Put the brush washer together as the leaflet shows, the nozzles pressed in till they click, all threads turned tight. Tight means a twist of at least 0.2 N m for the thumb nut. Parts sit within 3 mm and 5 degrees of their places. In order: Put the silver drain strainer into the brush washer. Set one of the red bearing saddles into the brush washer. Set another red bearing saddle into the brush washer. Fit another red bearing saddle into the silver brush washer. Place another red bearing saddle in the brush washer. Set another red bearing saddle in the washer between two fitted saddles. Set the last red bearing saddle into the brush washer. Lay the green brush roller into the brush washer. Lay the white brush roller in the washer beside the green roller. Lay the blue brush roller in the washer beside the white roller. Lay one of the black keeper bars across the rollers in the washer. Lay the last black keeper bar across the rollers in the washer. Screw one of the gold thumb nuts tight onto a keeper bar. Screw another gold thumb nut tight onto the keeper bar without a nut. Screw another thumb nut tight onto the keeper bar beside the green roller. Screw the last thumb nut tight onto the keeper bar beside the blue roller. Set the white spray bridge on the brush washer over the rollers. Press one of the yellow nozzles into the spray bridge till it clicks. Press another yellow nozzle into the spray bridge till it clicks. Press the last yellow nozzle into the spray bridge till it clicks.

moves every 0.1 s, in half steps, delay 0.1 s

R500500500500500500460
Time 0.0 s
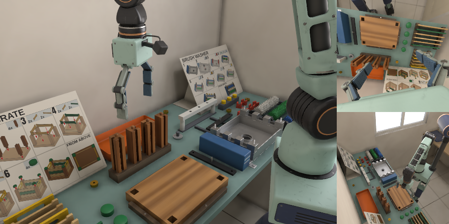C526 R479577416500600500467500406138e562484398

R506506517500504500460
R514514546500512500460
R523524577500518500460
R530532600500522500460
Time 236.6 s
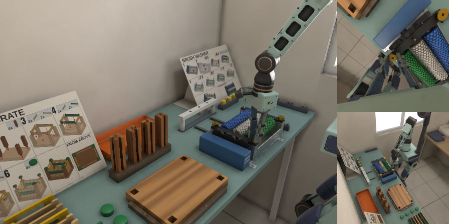C526 R580632472500600500476500597024e623490448

R500498500502584502500e496510462
R500498500502550500500
hold
hold
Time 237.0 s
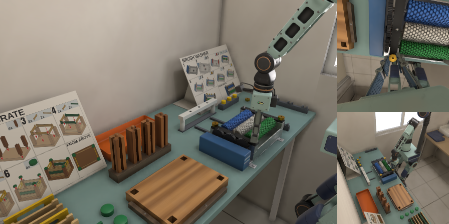C526 R580632471500600500533500594024e622491442

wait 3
R500496500
R500496500500500500500
hold
hold
R500496500500500500512
hold
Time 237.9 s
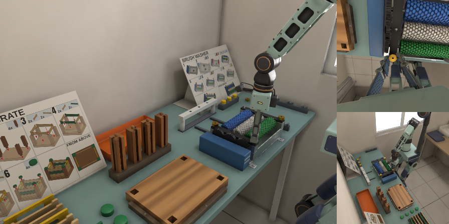C526 R580632471500600500536500593024e622491441

hold
hold
R500500500500478500500
R502498500500438500500
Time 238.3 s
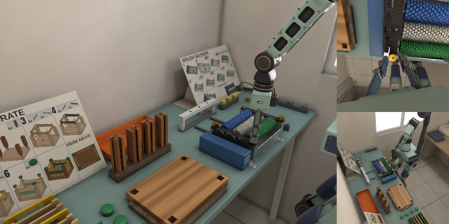C526 R580632471500600500536500593036e622491441

R502498500500406500500
R500498500500390498500
R500500500502388498500
R500500500500384500500
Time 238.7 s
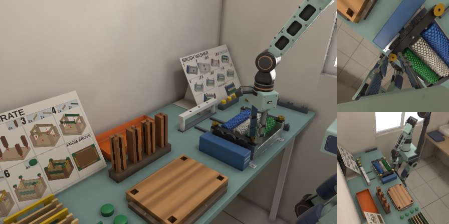C526 R580631471500600501464500593036e624490447

R500500500500384500500
R500500500500386498500
R500500500500386498500
R500500500500384498500
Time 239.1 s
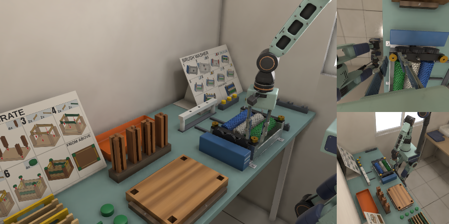C526 R580631471500600501409500542036e625488453

R500500500500384498500
R500500500500384500500
R500500500500384500500
R502498500500384498500
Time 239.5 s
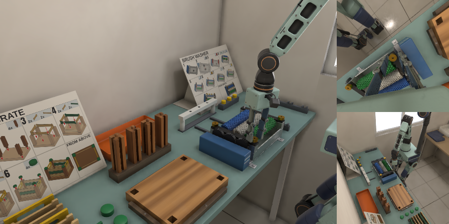C526 R580631472500600501416500446036e626488459

R500500500500384498500
R500500500500386498500
R500500500500384500500e503500516
R500500500500384500500
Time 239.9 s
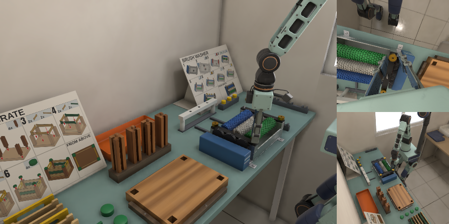C526 R580631472500600501489501401036e627488464

R500500500500386498500
R500500500500386498500
R500500500500384500500
R500500500500384500500
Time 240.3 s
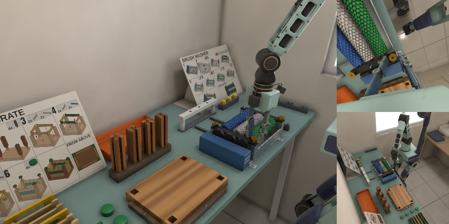C526 R580631472500600501561500421036e627488468

R500500500500384500500
R500500500500386500500
R500502500500386498500
R500502500500384498500
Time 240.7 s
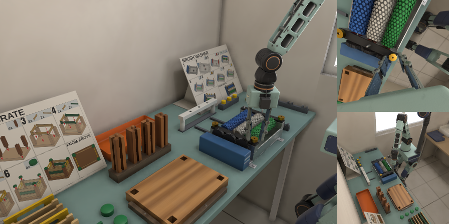C526 R580631472500600501600500508036e629488474

R500502502500384500500
R500502500500384500500
R500502500500402500500e502506520
R500502500500434500500
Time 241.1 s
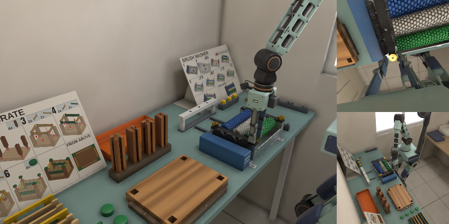C526 R580632472500600501558499582036e629490481

R500500500500462500478
R500500500500484500500
hold
hold
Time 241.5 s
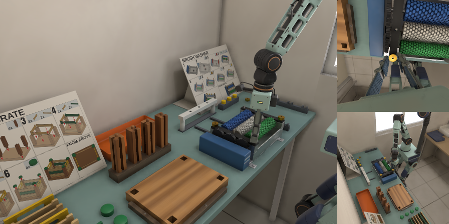C526 R580632472500600501536499593025e629490483

hold
hold
hold
hold
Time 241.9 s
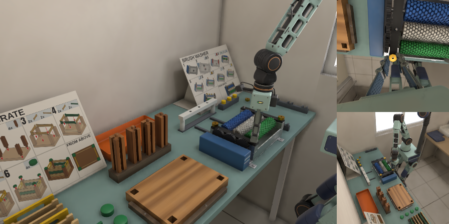C526 R580632472500600501536499593024e629490483

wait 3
R500502500
hold
hold
R500502498500540500500
R502502498500582500500
R502502498500602500500
R502502498500610500500
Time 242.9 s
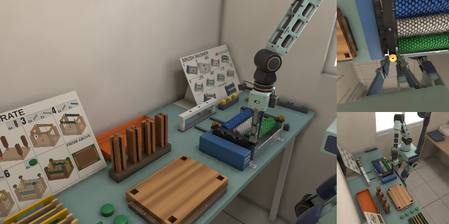C526 R580632472500600501562499578024e629490481

R502502498500614502500
R502502498500614502500
R502502498500614500500
R502502498498614500500
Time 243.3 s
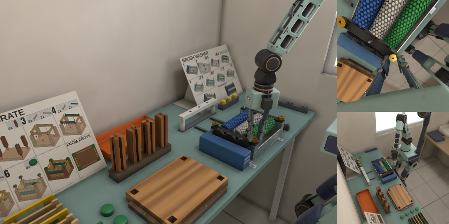C526 R580632472500600501600500506024e628489474

R502502498498614502500
R502502498500616502500
R502502498500614500500
R502502498500614500500
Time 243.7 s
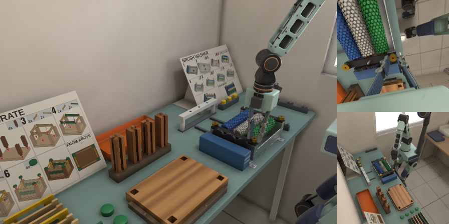C526 R580632472500600501577501436024e627488469

R502502498500616500500
R502502498500614502500
R502502500500614502500
R502502500500614502500
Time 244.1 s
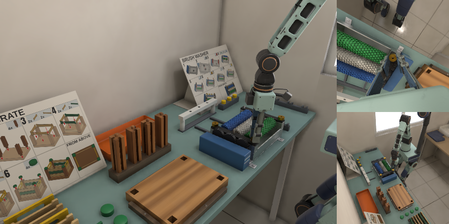C526 R580632472500600501490501400024e626488464

R502502500500614500500
R502502500498614500500
R502502500498614502500
R502502500500614502500
